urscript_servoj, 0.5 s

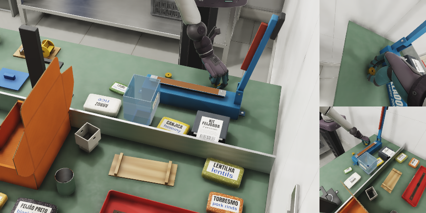R joints 45 61 41 112 32 1 -105, 500 27 841, 1 1 -100, 69 73 2, 19, tips 15 30 124, 24 64 125, 6 65 125, -10 40 62, -21 39 55. Torso joints 740. Base. Camera 1840 -242 2055, -70 2 -71, 0 100 4
servoj([0.7901, 1.0686, 0.7203, 1.9577, 0.5571, 0.0259, -1.8273])
rq_move(203)
set_thumb([0.015, 0.030, 0.124])
set_index([0.024, 0.064, 0.125])
set_middle([0.006, 0.065, 0.125])
set_ring([-0.010, 0.040, 0.062])
set_little([-0.021, 0.039, 0.055])
set_torso([0.740])
set_base([0.000, 0.000, 0.0000])

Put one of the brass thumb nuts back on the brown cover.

servoj([0.7836, 1.0208, 0.7173, 1.9669, 0.5681, 0.0532, -1.8051])
rq_move(242)
set_thumb([0.016, 0.040, 0.121])
set_index([0.023, 0.058, 0.124])
set_middle([0.006, 0.059, 0.123])
set_ring([-0.010, 0.041, 0.057])
set_little([-0.021, 0.040, 0.052])
set_base([0.000, 0.000, -0.0001])
